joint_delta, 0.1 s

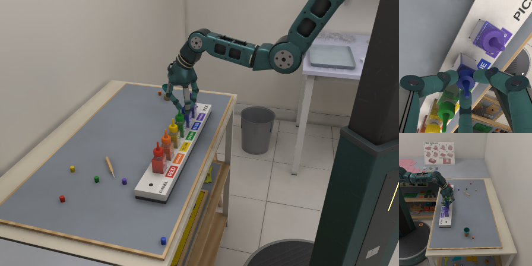R joints -40 19 80 6 -62 170, 430 302 116, -4 -4 -100, -66 -75 6, 26, tips 0 -20 152, 19 11 152, -19 11 152. Torso joints 825. Base. Camera -580 731 706, 76 -36 -54, -43 -90 -1

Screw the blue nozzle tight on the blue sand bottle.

R519511530602423325503t500498499i502501499m499500499 B500500500
